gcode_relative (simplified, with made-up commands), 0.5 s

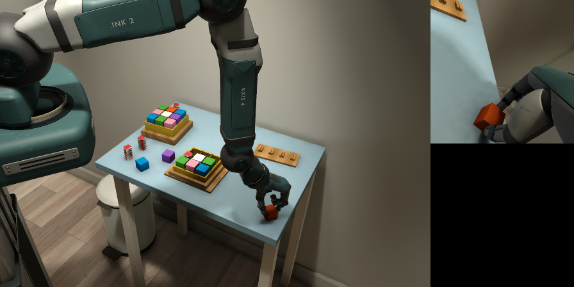R 550 -91 34, -1 -4 -100, 99 -16 0, 15, tips 14 25 124, 15 66 126, 7 43 69. Base. Camera 103 -634 743, 36 72 -59, 90 -44 2

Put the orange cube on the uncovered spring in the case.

G91 G1 X-0.5 Y-1.9 Z-0.5 A11.5 B-2.2 C-16.5 S0.3
